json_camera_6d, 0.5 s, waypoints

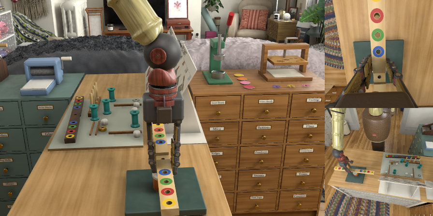R 4 137 888, 1 93 36, -100 4 -6, 35. Base. Camera 574, -1 -93 -37
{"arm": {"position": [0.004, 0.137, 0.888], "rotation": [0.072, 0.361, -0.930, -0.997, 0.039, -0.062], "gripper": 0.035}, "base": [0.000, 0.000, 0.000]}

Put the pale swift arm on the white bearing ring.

{"arm": {"position": [0.004, 0.144, 0.891], "rotation": [0.081, 0.365, -0.927, -0.997, 0.047, -0.069], "gripper": 0.022}, "base": [0.000, 0.000, 0.000]}
